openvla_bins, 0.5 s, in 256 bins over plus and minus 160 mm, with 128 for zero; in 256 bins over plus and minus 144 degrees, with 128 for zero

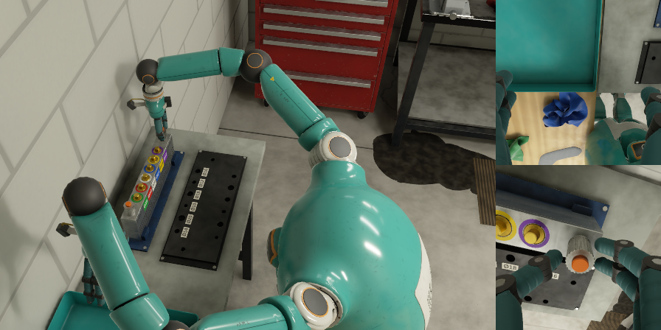R -270 -107 1675, 3 66 75, -12 -75 65, 33, tips 0 -25 146, 12 24 147, -12 25 147. L -286 213 1116, 0 67 74, 24 -72 65, 126, tips 0 75 145, 12 -74 147, -12 -74 147. Base. Camera 1305, -1 -67 -74

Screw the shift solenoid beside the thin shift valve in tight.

129 128 128 127 91 86 67 128 128 128 128 128 128 128 128 128 128 128 128 128 128 128 255 128 128 128 128 128 128 128 128 128 128 128 128
